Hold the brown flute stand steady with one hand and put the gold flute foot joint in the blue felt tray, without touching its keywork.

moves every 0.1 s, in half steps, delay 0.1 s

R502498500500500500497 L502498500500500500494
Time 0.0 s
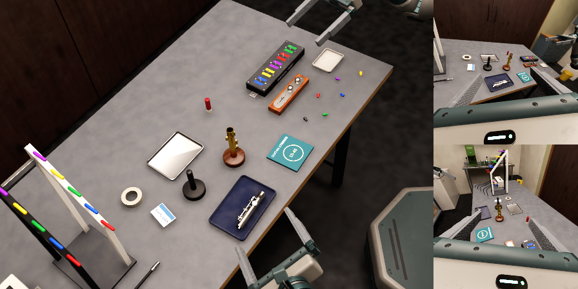C553 R538757532424535446448515584128e645792595 L501759377471535589581460542128e601764311

R494508494502498500500 L501502516498498502500
R483522483502496500494 L502506540496496504488
R462546466506490500500 L499514578492492508500
R441570446508484498494 L497524614485490509488
R424588433512480499500 L496530642483488513500
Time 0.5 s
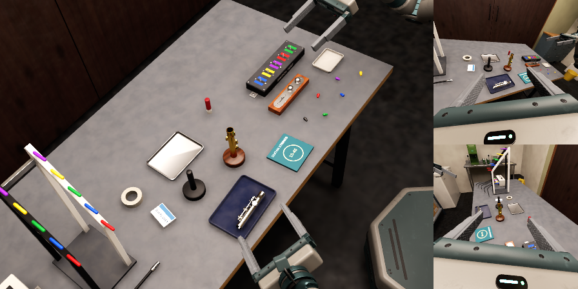C553 R533763528426537444444513582113e641794592 L501761386467538587581464546098e601766312

R416598425512480499493 L495532656481486515488
R415602421512480499500 L496532662481484515500
R415602421514478499494 L498530662481484517489
R414602421514478501500 L498530664481484517500e442534569
R413602421514478501494 L496528664481484517488e433540586
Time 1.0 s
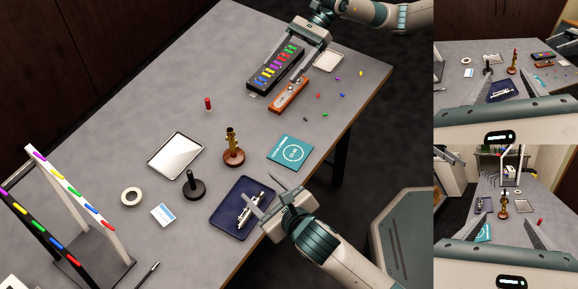C553 R515783513435543437433507574100e626799583 L499769418455545577578479558075e593770320

R414604421512478499500 L496530664481484515500e428546606
R415604421512480499496 L496528662481484515489
R417602421512482499500 L491534658483486515500
R422600421510484501500 L483544651483486515500
R428596424508488500500e435518418 L472554637487490511500
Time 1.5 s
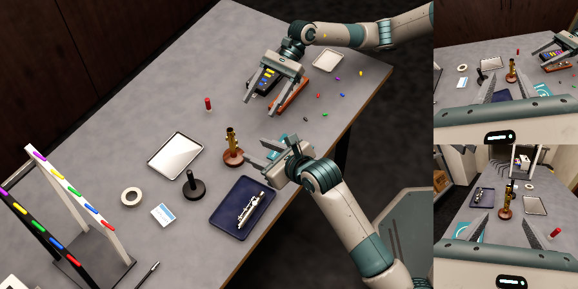C553 R498804497445548432423502564090e610802569 L497776449443549566573494568052e580780343

R438590428506492500500 L463564616490492507500
R450574439 L461564588
R465556452 L467554558
R478534471 L476538533500498502500
R491516483
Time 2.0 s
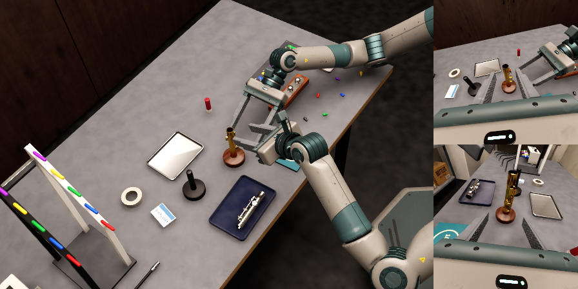C553 R488818486448550431420500561090e603805557 L490787467440550562571499570052e575786361

hold
hold
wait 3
L502496498
L504496498
R502496498
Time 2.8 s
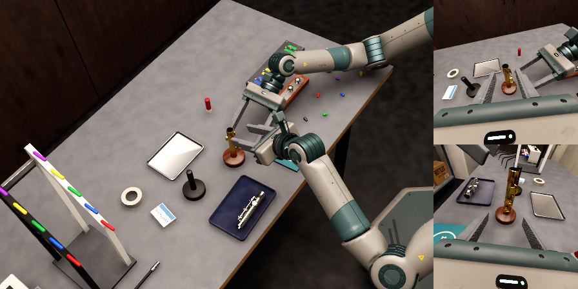C553 R488819485447550431421500561090e603805556 L489789468439550562571500571052e575787362

hold
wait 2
R496504492 L500500502
R489510483500500500496 L496504508500500500496
R480520471 L489508513
R472526462 L481514521500500502495
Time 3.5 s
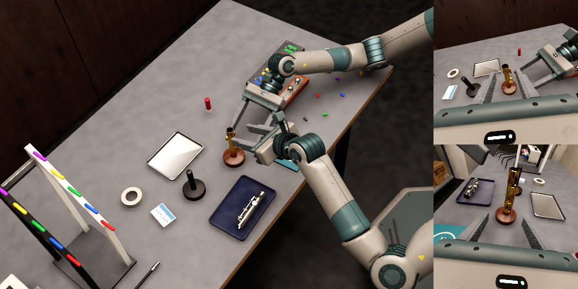C553 R487820483447550431421500561086e601805554 L489789468439550562571500571048e575787363

R468530458 L477518523
R468528460502500500497 L475520525500500502497
R476522467 L477518525
R483514477 L479516525
L481514523
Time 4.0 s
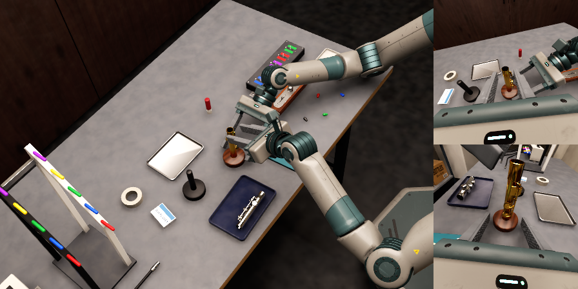C553 R481826476448550431421500561083e596805547 L484793473439550562571500570043e573788368

R498502496500502500460 L485512519
R500500498500502500460 L489508513498500500500
R502498500500500500490 L494506508498500500497
R502498500500500500490
R502498498500500500490
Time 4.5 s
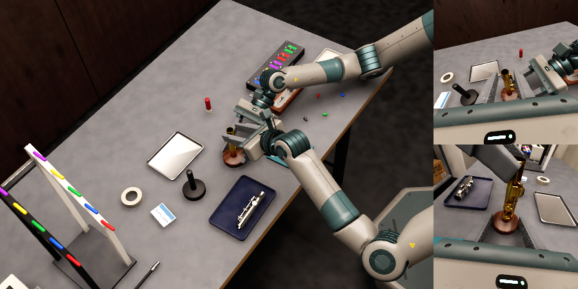C553 R480826475447550432421500561069e596805546 L481795476439550561571501570040e572788372

L500498500
hold
L502498500500500500461
L502498500
hold
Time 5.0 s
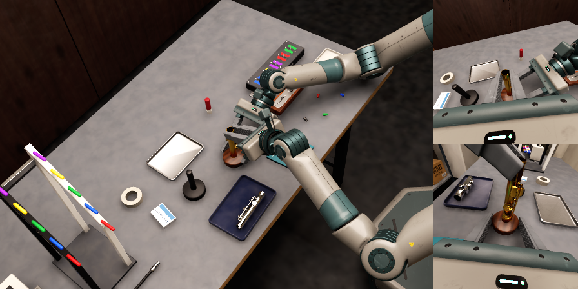C553 R480826475447550432421500561069e596805546 L480796476439550561571501570021e572788372

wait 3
L502488500
L502476500
L502456500
L504440500
L502428498
L502418498
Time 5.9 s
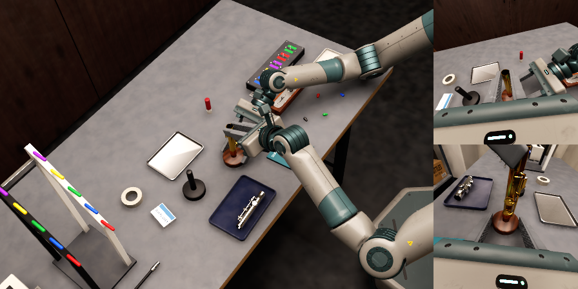C553 R480826475447550432421500561069e596805546 L480789476439551561571501570021e569784372

L502414498502500500500e470456498
L502414498
L502420498
L502428498498502502500
L504442492488506501500
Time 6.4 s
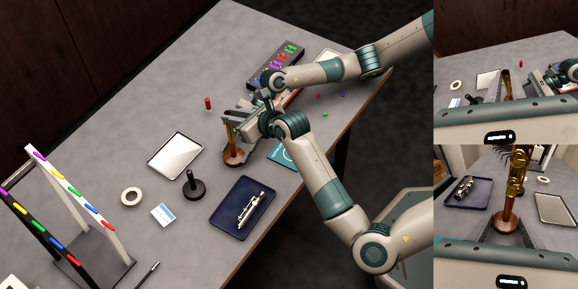C553 R480826475447550432421500561069e596805546 L480774476439550561571500570021e564776372

L507454486472514504500
L511478477454522505500
L512500469440530506500
L514516461432534506500
L515522457427536508500
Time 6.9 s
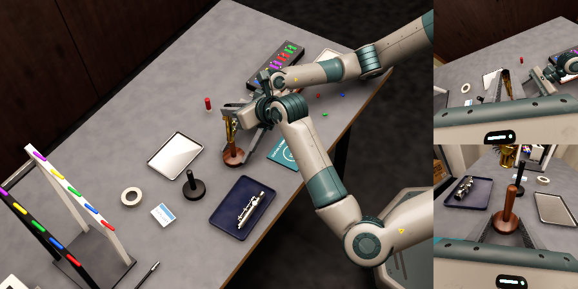C553 R480826475447550432421500561069e596805546 L482768473444563554579519559021e557760370

L515528455425538508500
L513536455423538508500
L513544455423538508500
L511552453423536508500
L511564449425536508500
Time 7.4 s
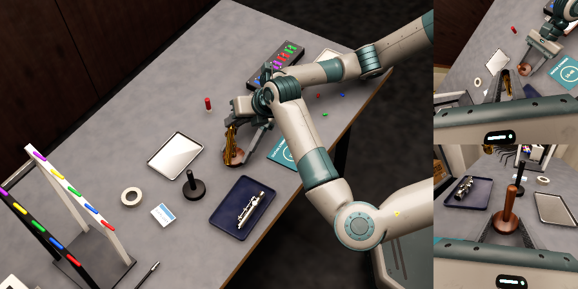C553 R480826475447550432421500561069e596805546 L484775465451582530587545520021e551745372

L511576447425536508500
L511592445425536508500
L511604445425536508500
L511616445427536508500
L511622447432532506500
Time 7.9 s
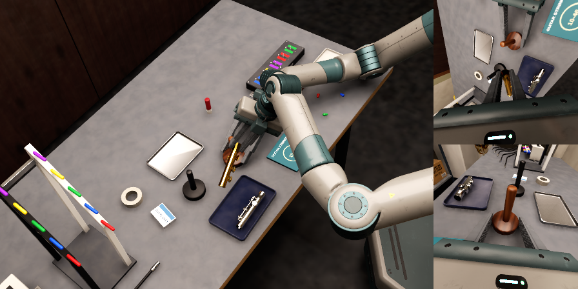C553 R480826475447550432421500561069e596805546 L486793455450587498584548473021e550742378

L508616458448526505500
L506602470464518504500
L505578484
L504554492
L502528496
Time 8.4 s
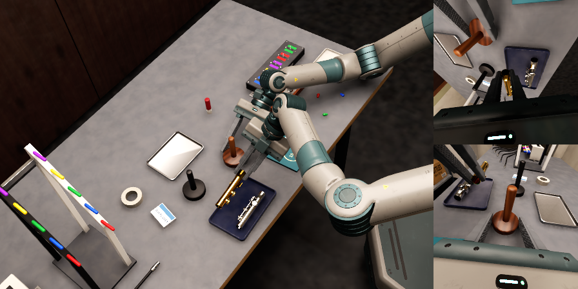C553 R480826475447550432421500561069e596805546 L486814448446582480577538448021e550748382

L504512498498500500500
hold
hold
L502498498
hold
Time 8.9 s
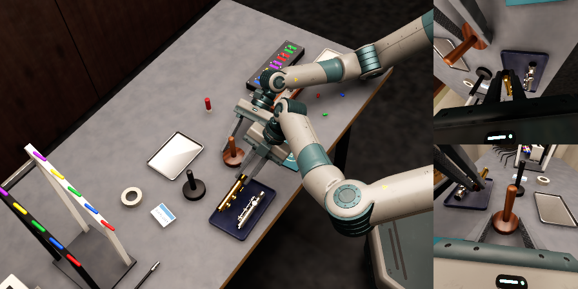C553 R480826475447550432421500561069e596805546 L487816448446582479577537448021e551749382

L502502498
L502510498
L502520498
L502528498
L502532498
L502530498
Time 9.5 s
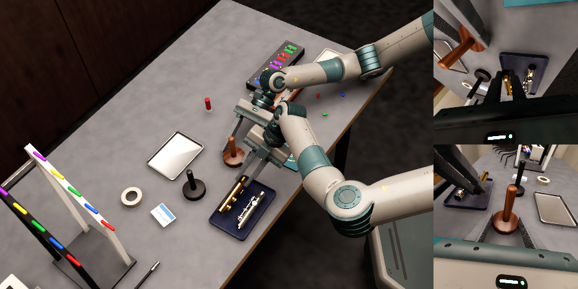C553 R480826475447550432421500561069e596805546 L487821448446582479577537448021e551751383

L502526498
L502518500
L502510500
hold
hold
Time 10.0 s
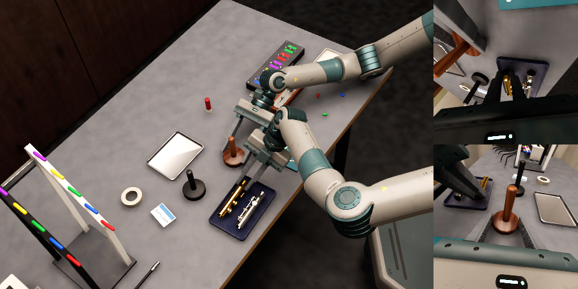C553 R480826475447550432421500561069e596805546 L487824448446581479577537448021e552753383

L502502498500502500510
hold
hold
hold
R502498500500500500515
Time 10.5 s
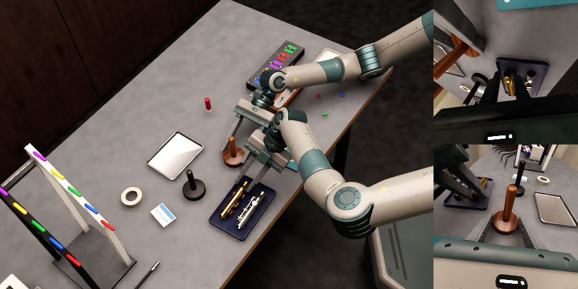C553 R480826475447550432421500561069e596805546 L487825448446581479576537447031e552753383

hold
L502498500
hold
L506492500
L512480503
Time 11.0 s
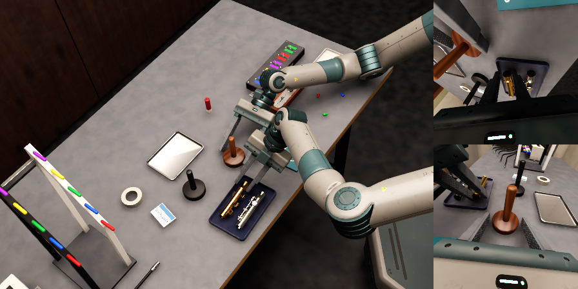C553 R480827475447550432421500561084e596805546 L487825448446581479576537447031e552753383

R506492504 L524460507e498490498
R513482515 L533440512e496484498
R528468532500500502503 L543420515500498500524e492470498
R541452549 L547402515e488456501
R552436561500500500513 L551386517500498500540e486446505
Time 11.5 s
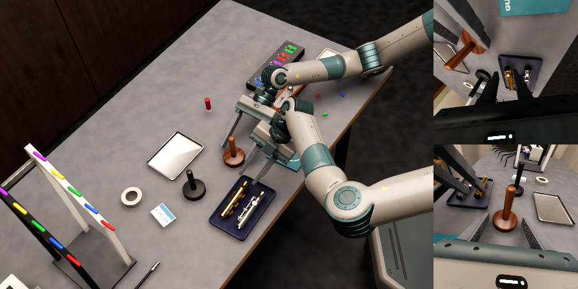C553 R483823479447550432421500561087e599805551 L493813450445581479576538447055e551749382

R558424572 L551376517500500500533e484424505
R562416576500498500520 L547386515500500498523e484414507
R564412578 L537406512
R560418570500498500508e530480566 L526436508
R547432555e523482551 L516464503
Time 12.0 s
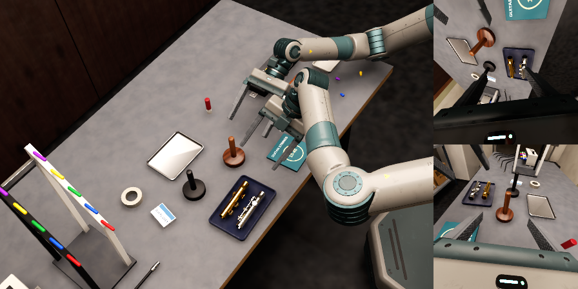C553 R494807494447550432421499561128e606802566 L501793453446581480576538447100e548735383

R532454534
R517474517
hold
R504494500
hold
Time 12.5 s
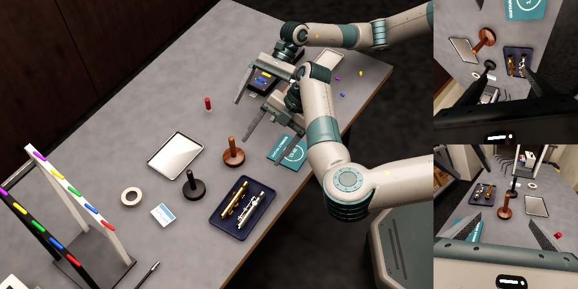C553 R498802499447550432421500561128e608800570 L502791454446582479577537448100e548734383

hold
hold
hold
hold
hold
